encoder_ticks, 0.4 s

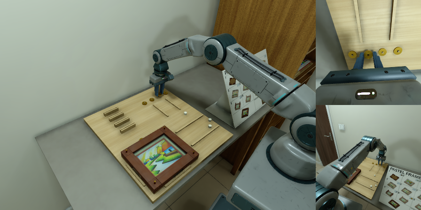R joints 10 71 0 51 1 58 -3, 739 -115 53, 0 1 -100, 13 99 1, 27. Torso joints 592. Base. Camera 140 612 731, 49 -60 -63, -75 -66 4
2158,2855,2046,2631,2054,2706,2019,27,592,0,0,2048

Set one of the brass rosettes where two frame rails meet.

2144,2792,2046,2729,2055,2671,2032,0,592,0,0,2048
